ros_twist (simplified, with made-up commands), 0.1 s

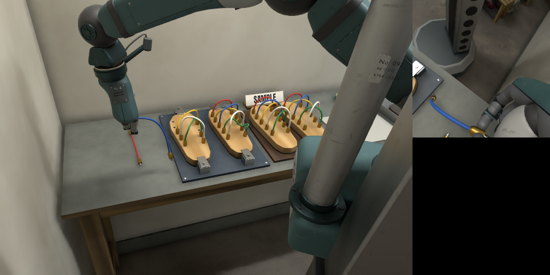R 114 592 177, 52 19 -83, -70 -47 -54, 1, tips 18 34 106, 19 56 108, 7 45 63. Base. Camera -436 279 612, 77 18 -61, 27 -96 6

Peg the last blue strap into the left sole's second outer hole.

twist: {linear: {x: 0.070, y: -0.101, z: 0.007}, angular: {x: -0.19, y: 0.13, z: 0.35}}
gripper: {position: 0.000}
thumb: {thumb_x: 0.000, thumb_y: 0.000, thumb_z: 0.000}
index: {index_x: 0.000, index_y: 0.000, index_z: 0.000}
middle: {middle_x: 0.000, middle_y: 0.000, middle_z: 0.000}
cmd_vel: {linear: {x: 0.000, y: 0.000}, angular: {z: 0.00}}
